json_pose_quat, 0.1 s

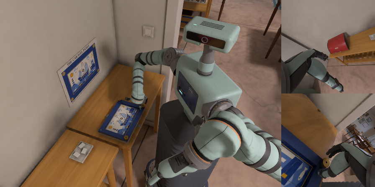R 197 -304 48, 0 0 -100, -71 -70 0, 50, tips 12 8 104, 18 71 105, 3 70 105. L 378 415 575, 0 0 -100, -100 0 0, 81, tips 13 10 103, 18 -89 104, 3 -90 105. Base. Camera 511 601 1092, -23 -68 -70, -95 31 0
{"right": {"position": [0.197, -0.304, 0.048], "rotation": [0.001, 0.923, -0.386, 0.000], "gripper": 0.050, "thumb": [0.012, 0.008, 0.104], "index": [0.018, 0.071, 0.105], "middle": [0.003, 0.070, 0.105]}, "left": {"position": [0.378, 0.415, 0.575], "rotation": [0.000, 0.707, -0.707, 0.001], "gripper": 0.081, "thumb": [0.013, 0.010, 0.103], "index": [0.018, -0.089, 0.104], "middle": [0.003, -0.090, 0.105]}, "base": [0.000, 0.000, 0.000]}

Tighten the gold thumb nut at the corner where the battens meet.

{"right": {"index": [0.018, 0.070, 0.105]}, "left": {"position": [0.378, 0.414, 0.575]}}
